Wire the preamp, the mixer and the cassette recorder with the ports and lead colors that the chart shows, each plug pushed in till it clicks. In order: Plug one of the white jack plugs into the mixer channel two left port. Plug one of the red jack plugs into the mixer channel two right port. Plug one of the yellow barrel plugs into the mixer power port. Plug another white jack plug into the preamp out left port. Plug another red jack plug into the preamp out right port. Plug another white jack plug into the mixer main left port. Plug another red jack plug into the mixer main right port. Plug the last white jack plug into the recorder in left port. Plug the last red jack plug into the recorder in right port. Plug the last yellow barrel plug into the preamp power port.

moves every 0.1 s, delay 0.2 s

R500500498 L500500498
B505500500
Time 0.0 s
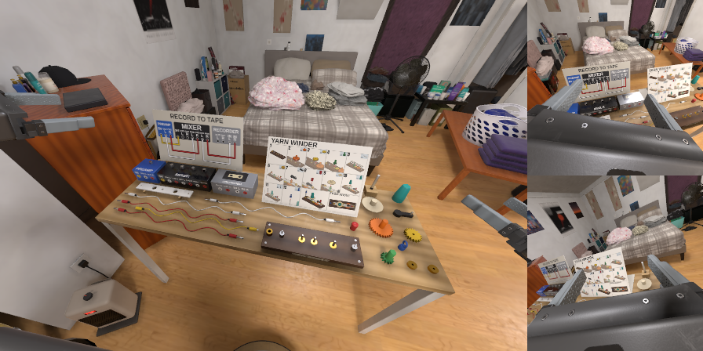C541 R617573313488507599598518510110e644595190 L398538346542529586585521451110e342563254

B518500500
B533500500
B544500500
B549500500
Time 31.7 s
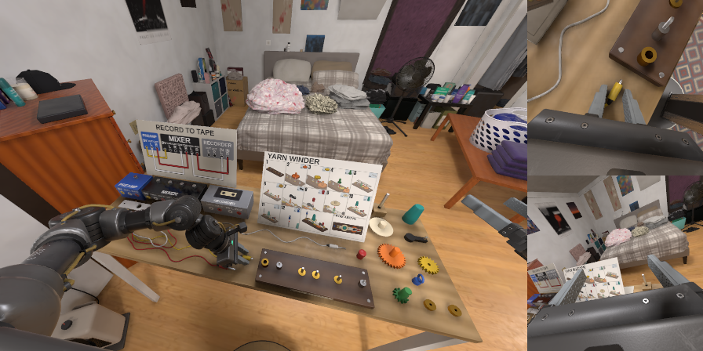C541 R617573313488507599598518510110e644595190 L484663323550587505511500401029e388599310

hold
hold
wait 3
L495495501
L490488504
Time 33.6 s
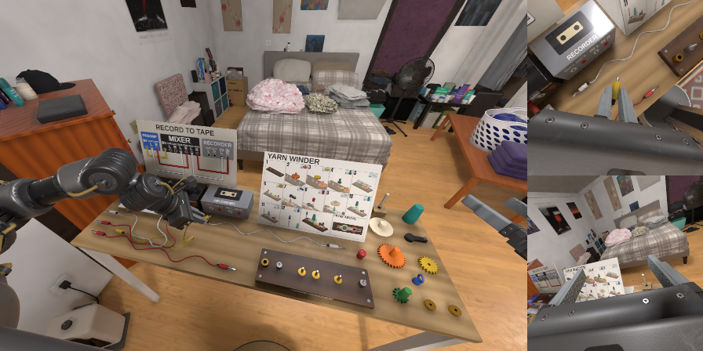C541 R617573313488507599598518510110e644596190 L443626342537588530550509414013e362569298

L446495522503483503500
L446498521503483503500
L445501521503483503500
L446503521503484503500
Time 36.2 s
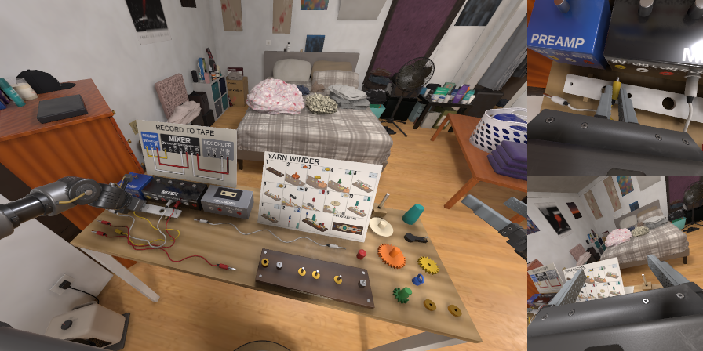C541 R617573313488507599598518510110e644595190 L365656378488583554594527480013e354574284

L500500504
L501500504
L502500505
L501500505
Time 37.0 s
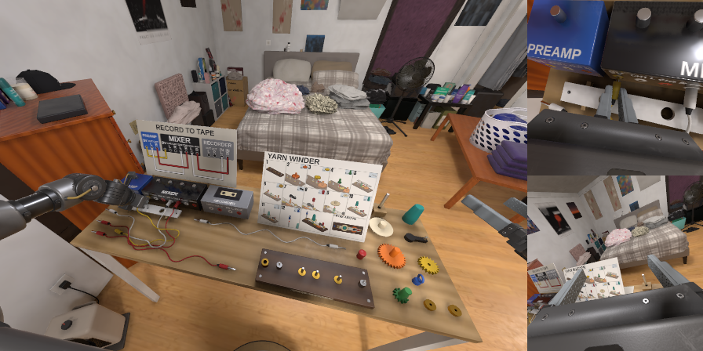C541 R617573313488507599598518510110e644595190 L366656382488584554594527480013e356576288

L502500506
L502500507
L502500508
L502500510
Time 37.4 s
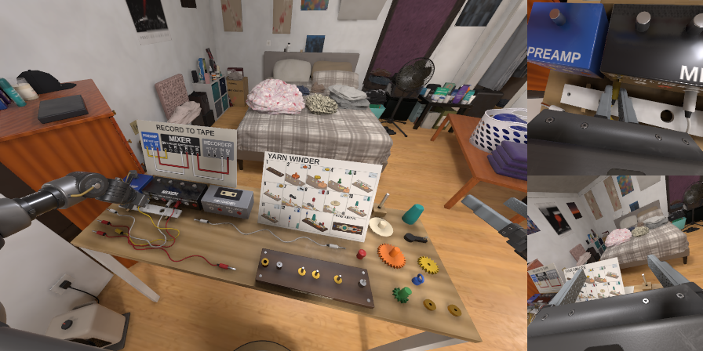C541 R617573313488507599598518510110e644596190 L367656384488584553594527480013e357576290

L502500510
R500501500e505487497 L502501508
R500501500
hold
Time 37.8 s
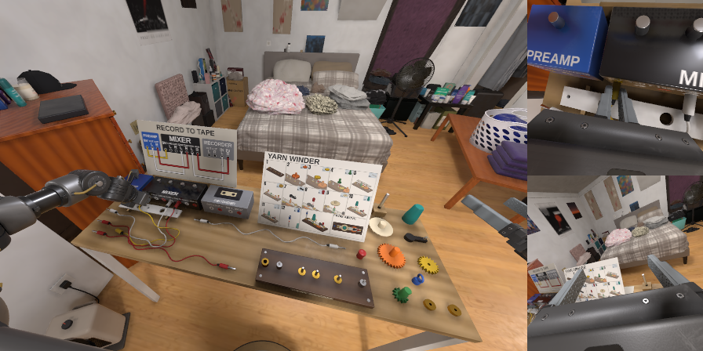C541 R617573313488507599598518510110e644596190 L367656385487584552594527480013e358576291

hold
L501500504
L500500500502500499515
Re498511509 L500500499502500499511
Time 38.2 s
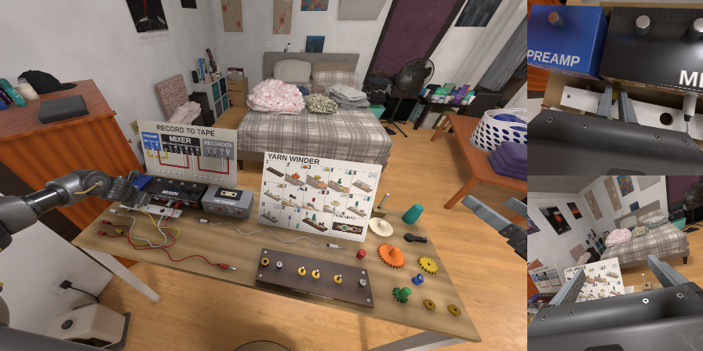C541 R617573313488507599598518510110e645593189 L367656385487584552594527480013e358576291

hold
R500500499
R499500499e506486499 L499500498
Re505489500 L498500497
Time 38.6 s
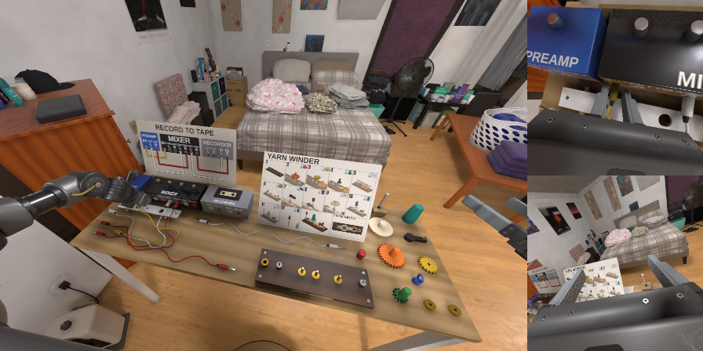C541 R617573313488507599598518510110e644596189 L367656384488584554594526480024e358576290

hold
Re500505505
L501500500
Re500505505 L502500500
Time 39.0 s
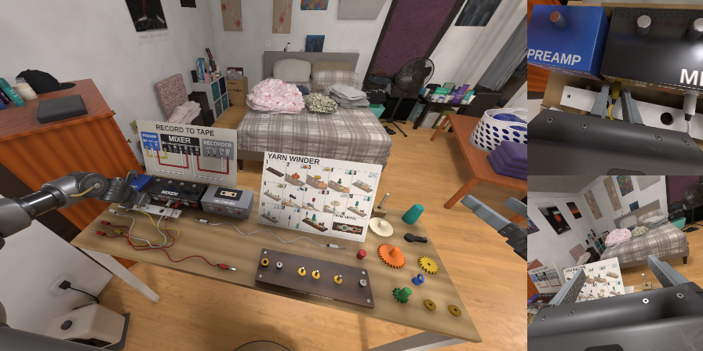C541 R617573313488507599598518510110e645593189 L367656384488583554594526480024e357576289

R500500498
R500500498 L500500499
hold
L500497498
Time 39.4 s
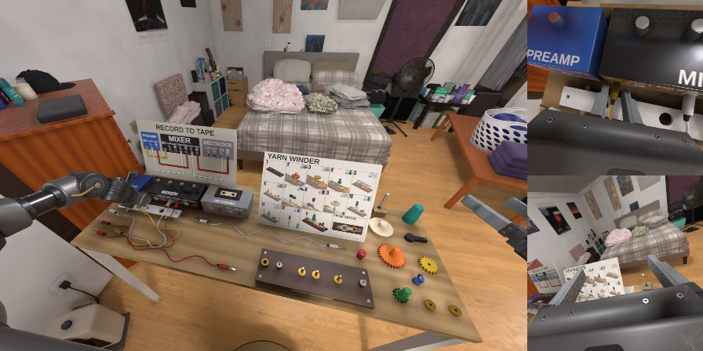C541 R617573313488507599598518510110e644595190 L367656384488583554594526480024e357576289

L500492495
L500487492500498500500
L499483489501493499500
L496482488501487498500
L493485489501484496500
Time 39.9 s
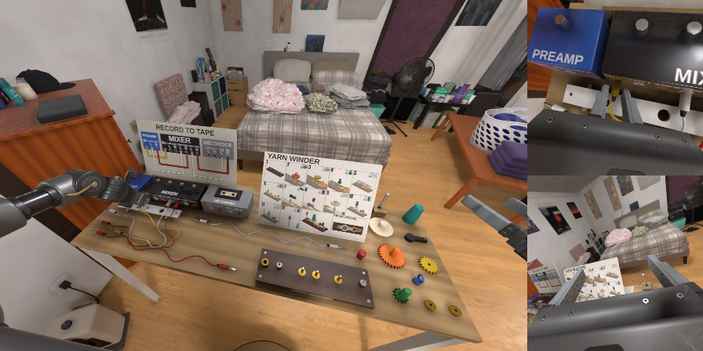C541 R617573313488507599598518510110e644595189 L367653382487583554595526481024e356575288

L491489490502482496500
L488492491502481496500
L487494491501481496500
L486496492501481496500
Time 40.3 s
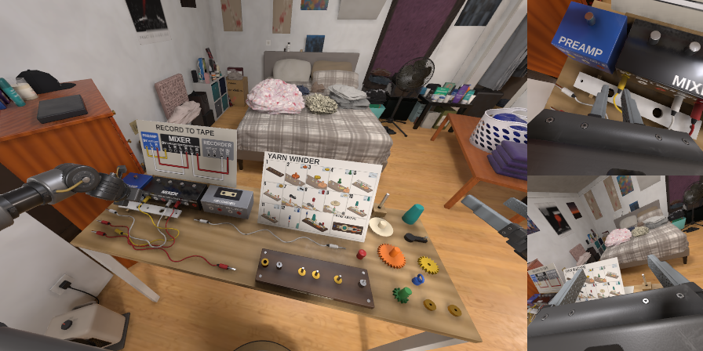C541 R617573313488507599598518510110e644595189 L364646378478583552597521506024e354572285

L487498493501481497500
L487498494501481497500
L487499494502481496500
L486500493502481496500
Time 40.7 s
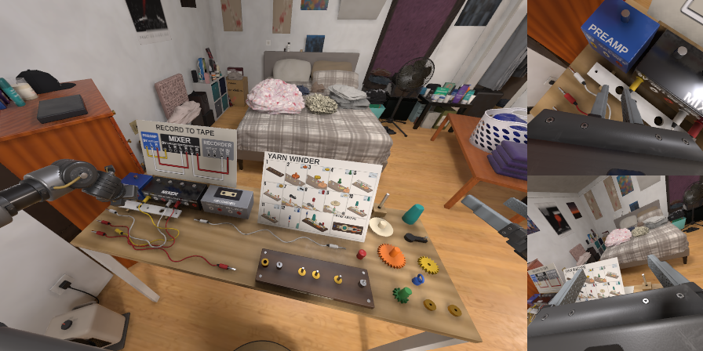C541 R617573313488507599598518510110e644595189 L359644375471584546594516530024e354572286

L486501493501481497500
L486500494501481497500
L487501494502482496500
L486502494502481496500
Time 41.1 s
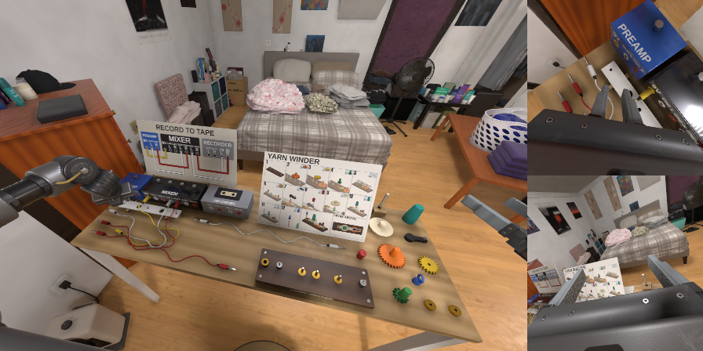C541 R617573313488507599598518510110e644595190 L353644373463584539582510556024e356572289

L485504494501481496500
L485505494501481497500
L485507495501482497500
L487508497501485497500
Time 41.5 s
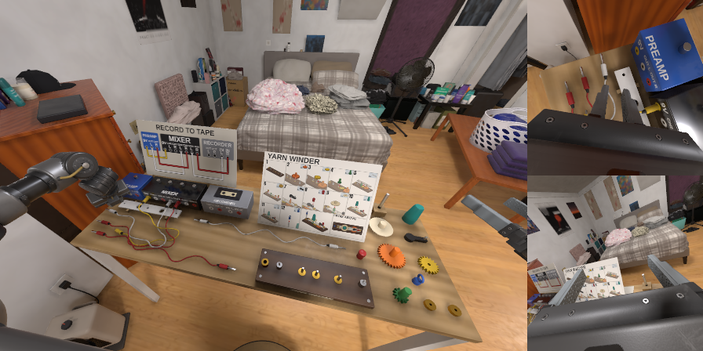C541 R617573313488507599598518510110e644595190 L346645370458586529562504578024e358574292

L489509498501489498500
L492509499501494499500
L495507500500497500500
L498504499500499500500
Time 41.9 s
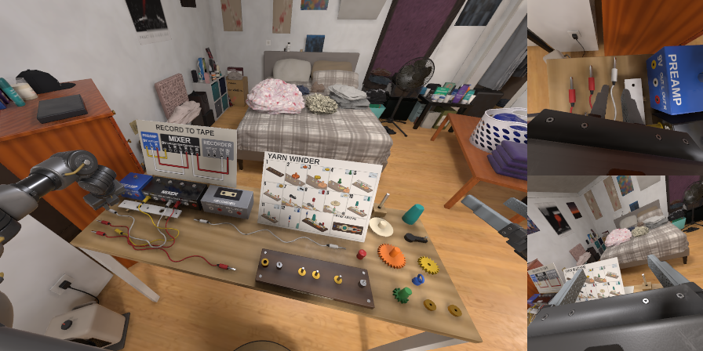C541 R617573313488507599598518510110e644595189 L341648370457587522546501589024e360575294

hold
L500500499
hold
hold
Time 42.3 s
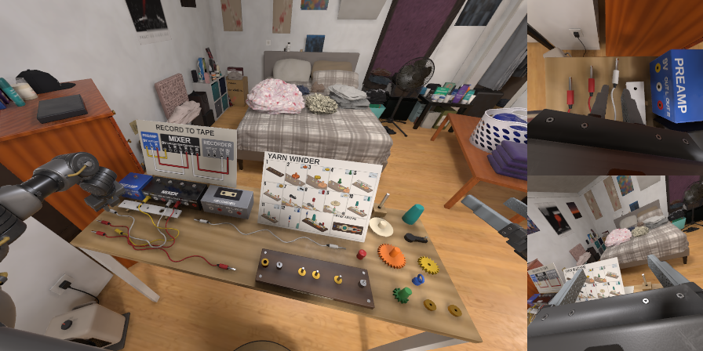C541 R617573313488507599598518510110e644595189 L340650370456588521544500590024e361576295

hold
L495503500
L490506502501500500500
L485511505501499499500
L481515507501499498500
